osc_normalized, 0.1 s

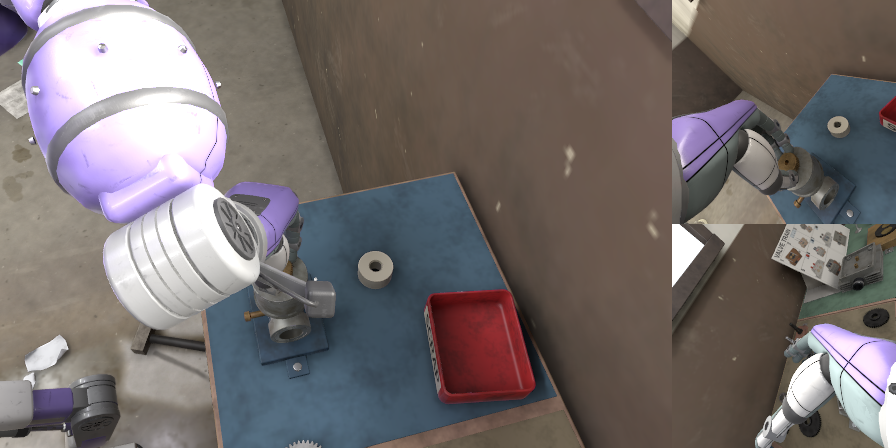R 468 -353 270, 88 37 -29, 26 -90 -36, 96, tips 15 -12 123, 21 106 124, 4 106 125, -13 107 122. L 491 -14 133, 1 0 -100, -44 -90 0, 21, tips 15 -28 124, 24 -64 126, 6 -64 126, -10 -43 56. Camera 471 -281 611, 16 52 -84, 96 -28 1

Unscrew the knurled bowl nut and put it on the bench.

[0.000, 0.000, 0.000, 0.000, 0.000, 0.000, -1.00, 0.000, 0.000, 0.000, 0.000, 0.000, 0.000, 0.000, 0.000, 0.000, 0.000, 0.000, 0.000, 0.000, 0.000, -0.002, -0.003, 0.003, -0.013, 0.54, 0.002, 0.010, 0.000, 0.000, 0.000, 0.000, 0.000, 0.000, 0.000, 0.000, 0.000, 0.000]
